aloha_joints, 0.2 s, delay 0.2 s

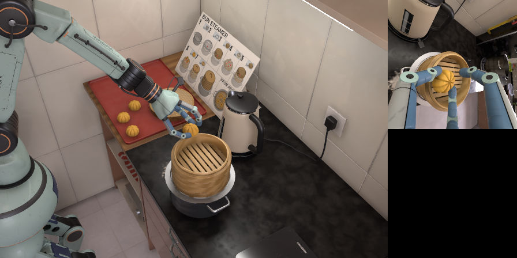R joints 14 10 122 82 -21 2, 503 -227 270, 54 -52 -66, -37 -85 37, 42, tips 0 -32 147, 21 12 145, -27 16 146. Torso joints 281. Base. Camera 38 -1018 1159, 36 61 -70, 86 -51 0
[0.250, 0.178, 2.124, 1.422, -0.366, 0.028, 0.30, 0.000, -0.032, 0.147, 0.021, 0.012, 0.145, -0.027, 0.016, 0.146, 0.281, 0.000, 0.000, 0.000]

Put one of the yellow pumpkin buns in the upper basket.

[0.389, 0.280, 1.957, 1.503, -0.330, -0.084, 0.30, 0.000, -0.031, 0.146, 0.025, 0.014, 0.146, -0.026, 0.015, 0.146, 0.281, 0.000, 0.000, 0.000]
